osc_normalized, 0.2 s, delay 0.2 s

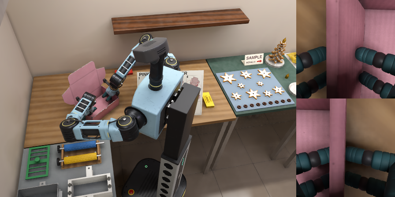R 464 -174 11, 35 -6 -94, -18 -98 0, 3, tips 19 -14 106, 19 5 106, -19 4 106, -19 -16 107. L 506 49 22, 33 -6 -94, -20 -98 0, 27, tips 19 18 109, 19 -25 110, -19 -25 109, -19 25 109. Base. Camera -310 832 1351, 29 -61 -73, -89 -46 3

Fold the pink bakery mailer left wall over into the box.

[0.002, -0.008, 0.008, 0.000, 0.000, 0.000, 1.00, 0.000, 0.002, -0.007, 0.000, 0.000, 0.000, 0.000, 0.000, 0.000, 0.000, 0.000, 0.000, 0.004, 0.003, -0.002, -0.002, -0.005, -0.001, 0.71, 0.000, -0.011, -0.006, 0.000, 0.017, -0.008, 0.000, 0.016, -0.007, 0.000, -0.015, -0.005, 0.000, 0.000, 0.000]
